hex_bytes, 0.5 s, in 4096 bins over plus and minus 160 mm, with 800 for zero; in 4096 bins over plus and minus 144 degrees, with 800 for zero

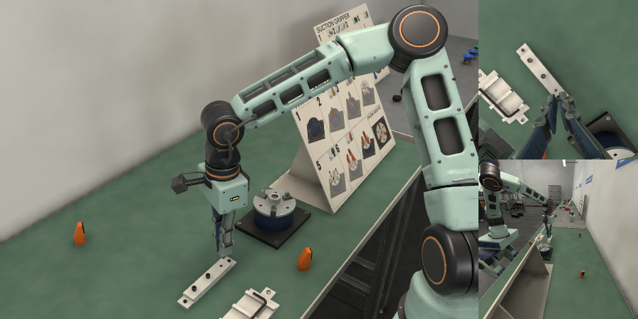R -32 655 696, -1 100 0, -48 -1 88, 8. Base. Camera 1573, 0 54 84, 100 0 0

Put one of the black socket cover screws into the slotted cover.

46B9DD6647FE7FE510FFD800800800
